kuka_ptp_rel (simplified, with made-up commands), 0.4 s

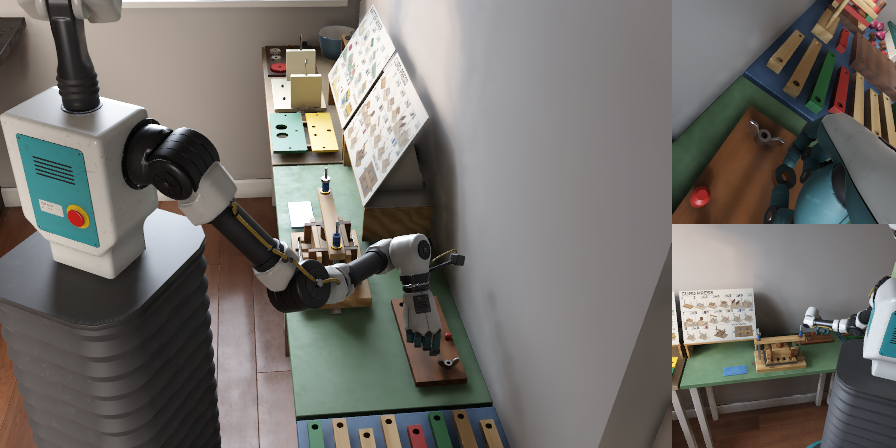R joints 11 33 64 4 -102 135, 294 -591 38, 5 -7 -100, -85 -53 0, 8, tips 18 30 106, 18 63 108, 6 43 65, -9 41 57, -21 40 52. Torso joints 440. Base. Camera -898 -841 1195, 76 31 -57, 40 -92 3

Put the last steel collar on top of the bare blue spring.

PTP_REL {A1 -10.28, A2 3.33, A3 26.40, A4 -0.95, A5 -6.70, A6 -12.40}
GRIP(0.0)
SET_middle({middle_x 0.0, middle_y 0.9, middle_z -1.0})
SET_ring({ring_x -0.1, ring_y 1.0, ring_z -0.9})
